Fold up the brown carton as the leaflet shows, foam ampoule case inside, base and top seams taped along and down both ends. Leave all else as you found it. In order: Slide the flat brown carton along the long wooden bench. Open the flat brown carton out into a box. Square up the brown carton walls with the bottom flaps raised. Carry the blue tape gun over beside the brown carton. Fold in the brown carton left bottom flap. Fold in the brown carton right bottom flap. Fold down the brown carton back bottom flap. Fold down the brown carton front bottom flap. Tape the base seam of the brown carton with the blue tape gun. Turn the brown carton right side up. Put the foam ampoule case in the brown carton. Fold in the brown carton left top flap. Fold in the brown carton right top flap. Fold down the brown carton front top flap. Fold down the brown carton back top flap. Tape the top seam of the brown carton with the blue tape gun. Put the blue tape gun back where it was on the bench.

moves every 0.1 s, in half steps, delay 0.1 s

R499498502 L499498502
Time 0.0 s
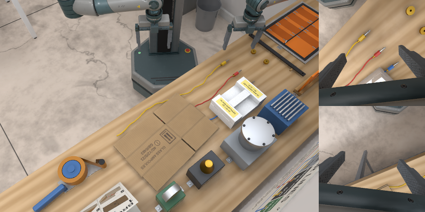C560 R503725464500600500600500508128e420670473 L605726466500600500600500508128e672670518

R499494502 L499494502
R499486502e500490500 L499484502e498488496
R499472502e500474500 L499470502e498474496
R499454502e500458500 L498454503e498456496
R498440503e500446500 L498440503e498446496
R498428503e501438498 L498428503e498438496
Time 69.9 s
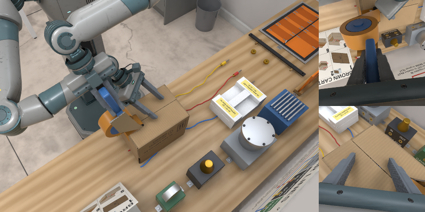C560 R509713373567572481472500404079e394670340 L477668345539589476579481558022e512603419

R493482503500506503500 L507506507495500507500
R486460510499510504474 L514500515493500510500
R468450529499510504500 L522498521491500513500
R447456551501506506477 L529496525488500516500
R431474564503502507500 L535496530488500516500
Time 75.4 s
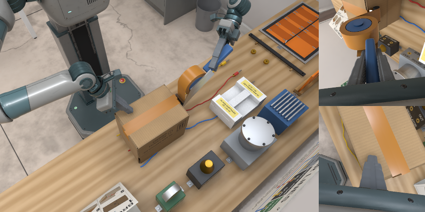C560 R482714370547588504510500401000e372654334 L560692405463548421543585531022e574652543

L463488479509500491500
L454470472513500485500
R499506502 L449460469514502480500
L450458467514502480500
L451458468514502480500e516464433
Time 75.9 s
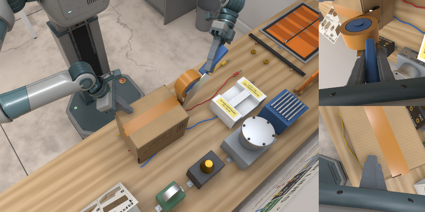C560 R482714370547588504510499401000e372654334 L555691401471561426554574539022e576648537

L451458468515500482500
L455458471514500483500
L465466477507500490500
hold
hold
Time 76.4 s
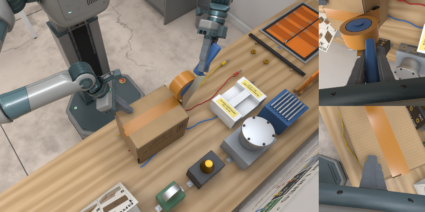C560 R482714370547588504510500401000e372655334 L549684396483574435566558548022e579640524

hold
hold
L488492496
L491492499
R499500502 L509494509494500513500
R498492503 L531494522491502516500
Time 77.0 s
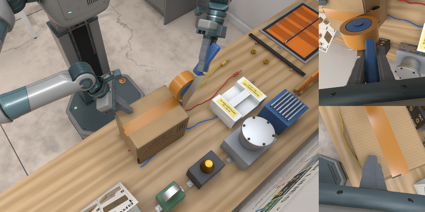C560 R482714370547588504510499401000e372655334 L549684396483574435567557548022e579639523

R494474501503502500500 L552494534489500519500
R491456499506504499510 L564494545491498520500
R486446492514506498507 L563502547496490527500
R482450487528508495500e453476501 L555518546502484536500
R479462478543512491506e434494507 L546544542511476547500
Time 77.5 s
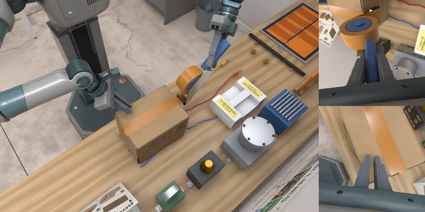C560 R481709369547588506509503400004e370652334 L558684402474568431558568545022e577642534

R477476469557516489511 L537566541520470555500
R475486463565520487500 L530586541527466563500
R474492460571520486506 L523596543530462568500
R474492457572522485500 L513604551532462569500
R474492457575522484506 L506608558534462570500e494536505
